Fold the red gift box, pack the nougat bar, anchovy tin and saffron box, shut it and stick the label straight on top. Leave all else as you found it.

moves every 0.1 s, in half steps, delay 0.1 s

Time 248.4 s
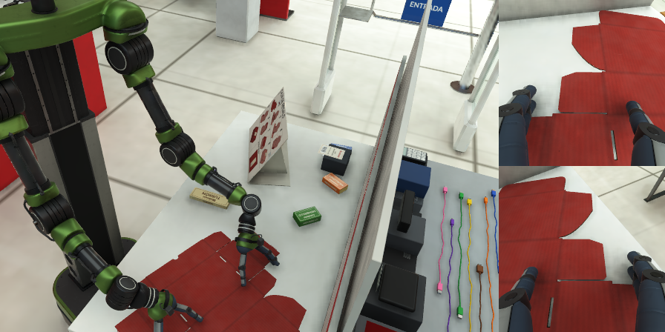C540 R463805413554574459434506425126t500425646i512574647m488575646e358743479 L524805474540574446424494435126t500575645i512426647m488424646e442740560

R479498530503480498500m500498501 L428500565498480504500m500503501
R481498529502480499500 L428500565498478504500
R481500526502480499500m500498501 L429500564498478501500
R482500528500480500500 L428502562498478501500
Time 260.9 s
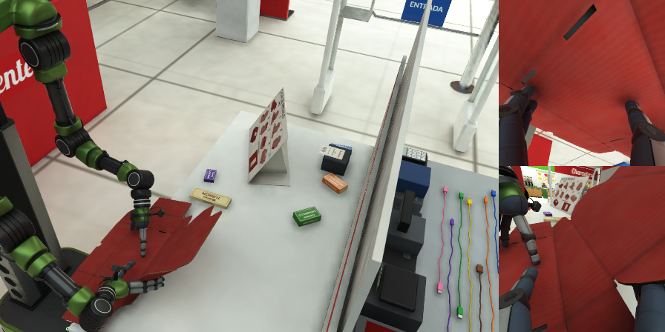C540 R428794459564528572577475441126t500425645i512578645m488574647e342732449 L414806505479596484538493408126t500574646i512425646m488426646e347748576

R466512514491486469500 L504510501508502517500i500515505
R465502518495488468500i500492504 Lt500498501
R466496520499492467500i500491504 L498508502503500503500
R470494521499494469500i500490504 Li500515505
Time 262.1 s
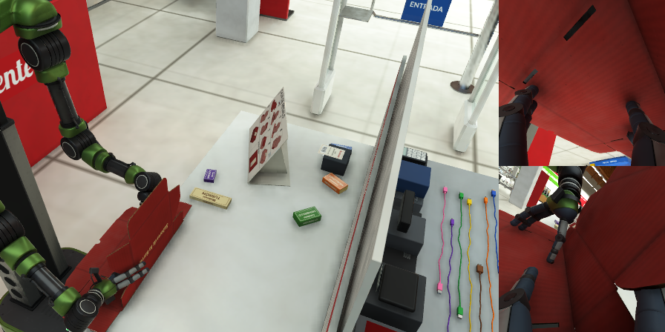C540 R419793464564501577555429456126t500425645i512569649m488574647e330740456 L415806505472595488539500408126t500575645i512429648m488426646e351748573

R510516490470496466500i500497501 Li500510503
Ri500501500 Li500509503
R502512498490502490500t500495498i500502499
R502508500t500492497i500503499 Li500508502
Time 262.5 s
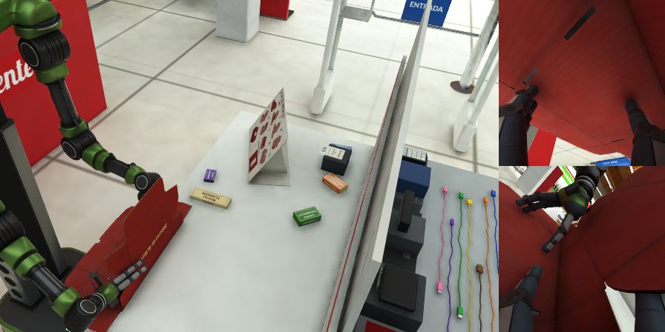C540 R420794462562501579545418466122t500432648i512568649m488574647e330739455 L415806505471595490538502408126t500574646i512429648m488426646e352748573

Rt500490496i500504498 L497510503496502499500t500501499i500507502
R502506500495502497500t500489496i500504498
Rt500488495i500504498 Li500506502
Rt500487495i500504499 Lt500501500
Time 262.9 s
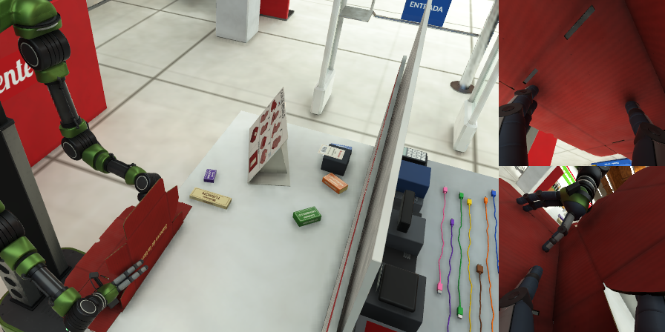C540 R420794462562501579545417466124t500431648i512572647m488574647e330739455 L415807505471595491538503407126t500574645i512429648m488426646e352748572

R502506500t500486494i500503499 Li500505502
Rt500484493 L498508502495500497500i500504502
L491494504499504478500
Rt500483492 L483476506506510454500i500503501
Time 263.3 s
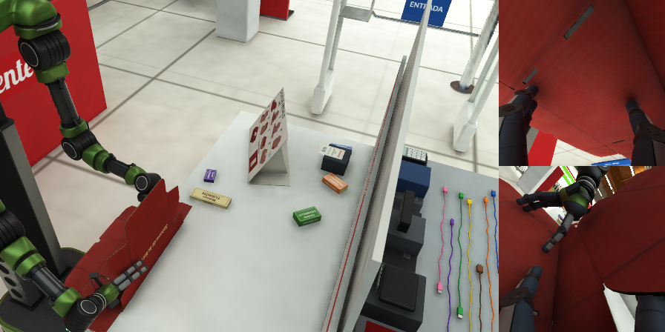C540 R420794462562501579545417466126t500430648i512575646m488574647e331739455 L415807505472596491538502407126t500575645i512429648m488426646e351748573

R500506500t500482491 L476460510510518434500
R498506500493504495500t500481491 L473450508510526426500i500499499
Rt500481490 L471456509507538431500i500495498
R498508500t500480490i500499500 L469468507501554440500
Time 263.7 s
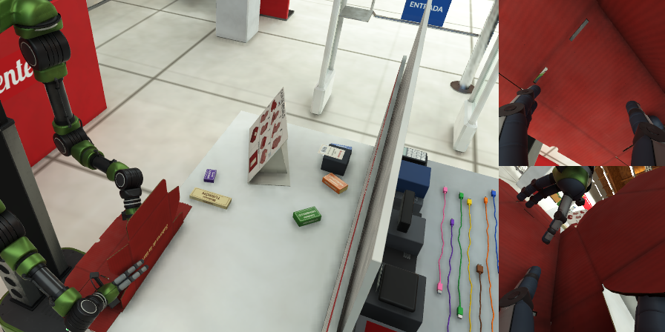C540 R421794462562501579544417466126t500429647i512575646m488574647e330740456 L412801506508600498525496403126t500575645i512430648m488426646e338749582

Rt500480489 L469480507499566449500i500496499
L468486505498572455500i500498499
Rt500479489 L468490505496574456500
Rt500479488i500500501 L468490505497574458500
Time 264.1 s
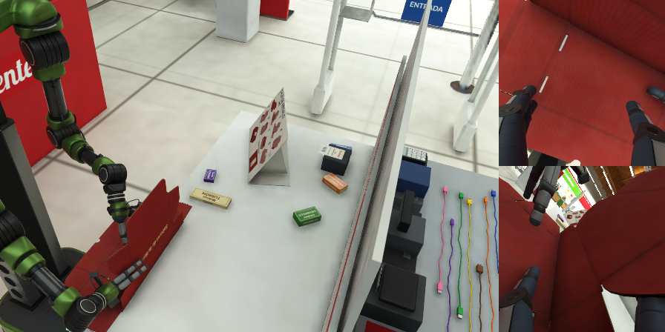C540 R421794462562500578544417466126t500428647i512574646m488574647e330740456 L407798507532594490487493401126t500575645i512427647m488426646e330747590

Rt500478488 L467490508497574458500
L469490507497574458500
Rt500478488i500498501 L469490507496576456500
Rt500478487 L471490507496576456500
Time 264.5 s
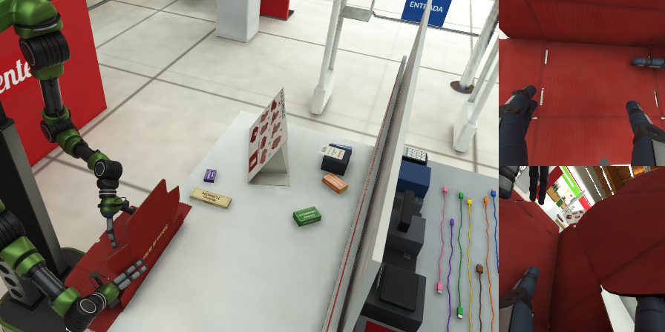C540 R421793462562500578543417465126t500427646i512575647m488574647e330740456 L403796508545585472448500415126t500575645i512426646m488426646e323745596

Rt500478487 L464492506497572451500
L454494504498564447500
Rt500477487i500498500 L439496503500556438500
L429500502501548430500
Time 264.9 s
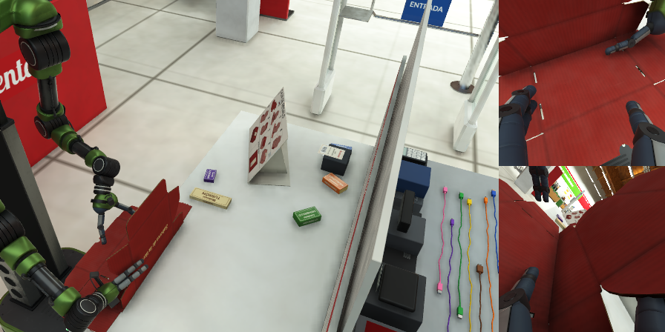C540 R421793462562500578543417465126t500426646i512574647m488574647e330740456 L396795508553570453423518439126t500575645i512426646m488426646e316743601

Rt500477487i500498500 L420502502500544426500
L418504502499542424500
L425518503498538427500
Rt500477486 L437536504497532431500
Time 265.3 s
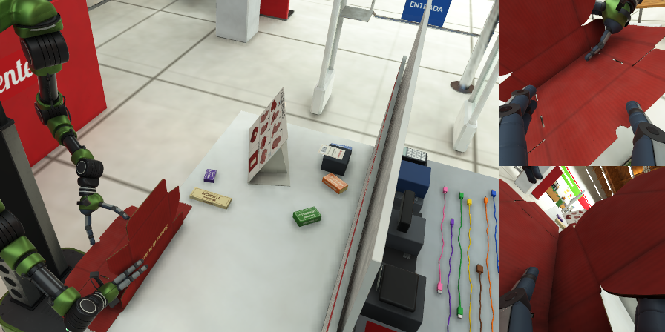C540 R421793462563500578543417465126t500426646i512573647m488574647e330740456 L384795508565546439424549457126t500575645i512426646m488426646e314737617

Rt500476486 L463548500495524444500
Ri500501500 L492550494497514460500
L516522488499508476500
L527488486
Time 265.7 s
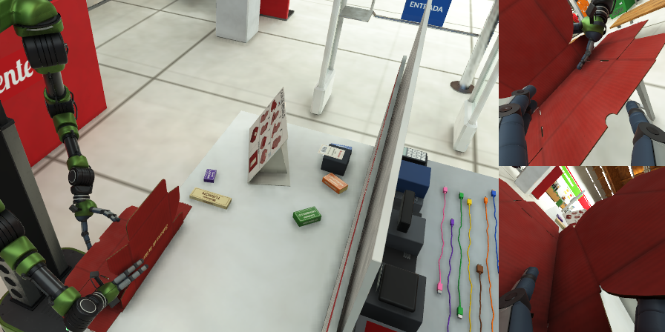C540 R421793462563500578543417465126t500426646i512574647m488574647e330740456 L381801507568527432436567463126t500575645i512426646m488426646e320737621

L533450484500498500500
Rt500476485 L540426485502490510500
L555418481505482523500
L575420477506474538500t500495502
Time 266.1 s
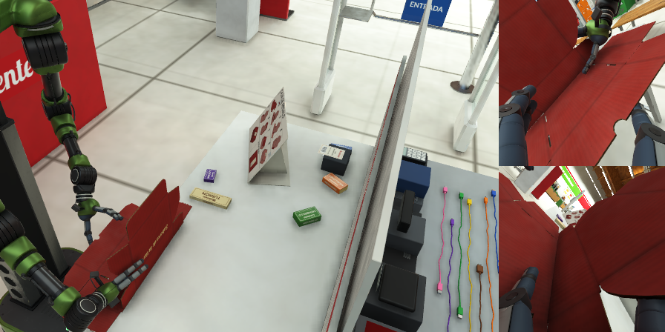C540 R421793462563500578543417465126t500426646i512574646m488574647e330740456 L386793505568531434434566463126t500581643i512426646m488426646e317737618

L595438474505468550500t500493503
L609464473503462557500t500491504
L613494474500458562500t500491504
Rt500475486 L612520477498456562500t500490504
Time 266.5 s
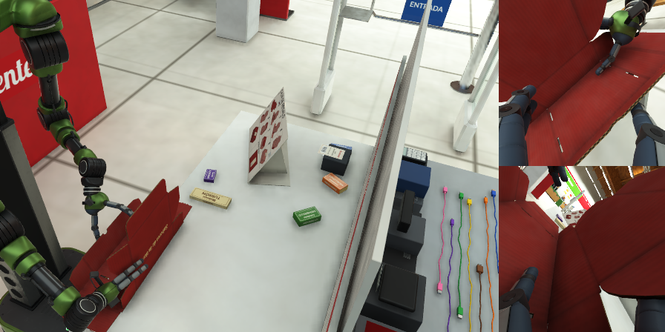C540 R421793462563500578543417465126t500426645i512574646m488574647e330740456 L400786502566552446425546453126t500579644i512426646m488426646e319743603

L598542482499456558500t500490504
Rt500475485 L581556486499458551500t500491504
L555546492500466535500t500491504
L532530497501478520500
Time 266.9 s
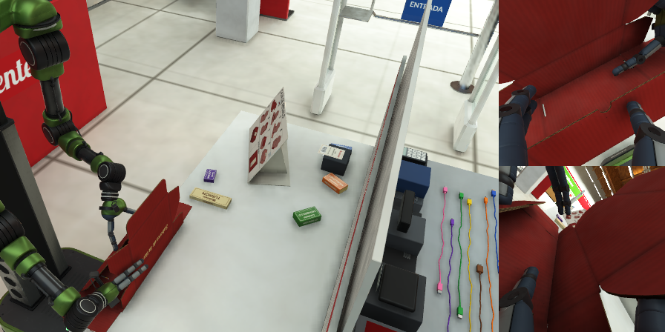C540 R421793462563500578543417465126t500426646i512574647m488574647e330740456 L413794499558570459426524437126t500576645i512426646m488426646e329747590

Lt500491504
L514508497
L514484499507490505500t500489504
L515454503513484511500t500488505
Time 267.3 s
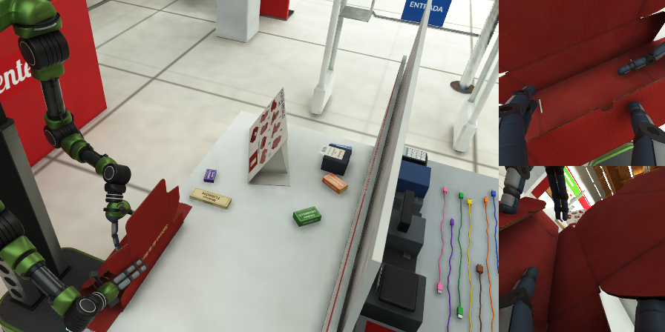C540 R421793462563500578543416466126t500425646i512574647m488574647e330740456 L414794500555573460427520435126t500578645i512426646m488426646e330748588

Rt500474484i500500501 L518424506518478516500
L514412509519478520500t500490504
L507428511516482517500t500495502
Lt500503498
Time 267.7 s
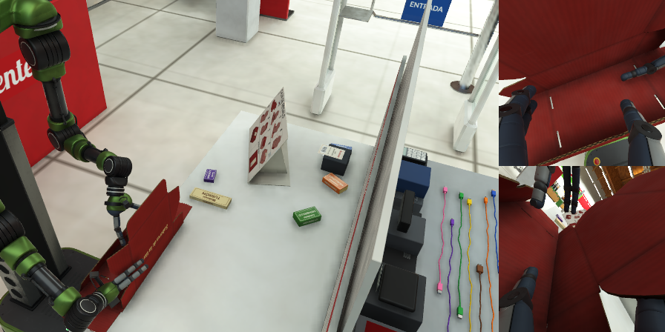C540 R421793462563500578543417465126t500425646i512575647m488574647e330740456 L416783501551581472431519430123t500566649i512426646m488426646e335748584

L499480504t500508497
Rt500475484i500498500
Rt500476484 Lt500506498
Rt500476485i500498500
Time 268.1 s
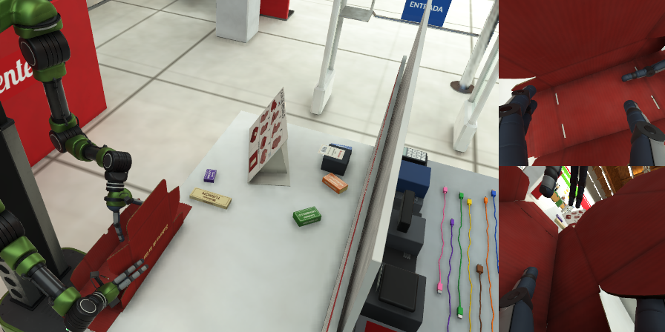C540 R421793462563500578543417465126t500425646i512574647m488574647e330740456 L416780501550583475433519428126t500574646i512426646m488426646e336748583

Rt500477485
Rt500476485 L506500519498506500500
Ri500499500 L526504562494518501500
L545508609488530501500
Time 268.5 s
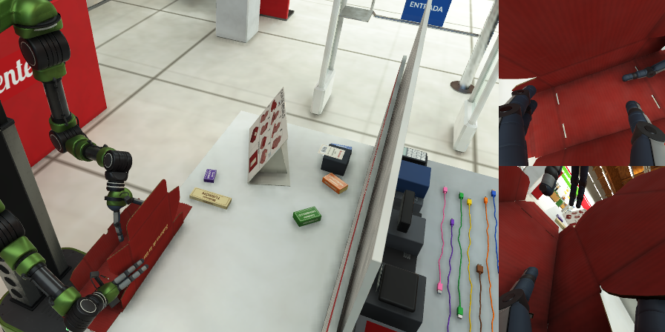C540 R421793462563500578543417465126t500426645i512574646m488574647e330740456 L417780504549583473431518430126t500575646i512426646m488426646e336748584

L562512638485540499500
L570522644483546498500
Ri500499501 L578538638486552491500
L583558612485554489500
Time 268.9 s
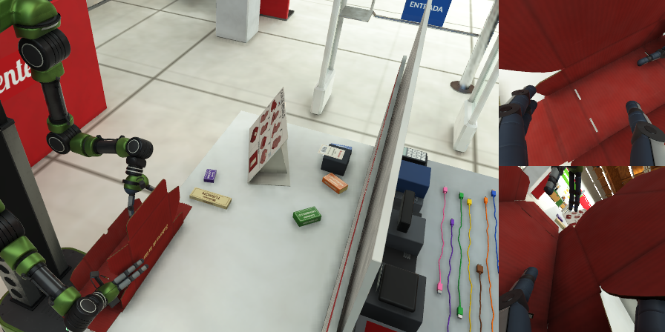C540 R421793462563500578543417465126t500426645i512574646m488574647e330740456 L427784525541579455416514447126t500575646i512426646m488426646e337748581

L577578567488548494500
Rt500475486 L558588520490538502500
L527580482494524510500
L489560459499512513500
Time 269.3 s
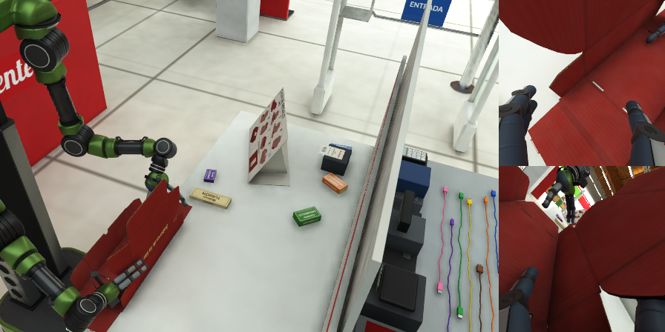C540 R421793462563500578543417465126t500425646i512574647m488574647e330740456 L437796532530575441406512467126t500575646i512426646m488426646e351748579

L451534446503498514500
L424516435509488514500
L408504429514478515500
Rt500475484 L409502422518470514500i500503502
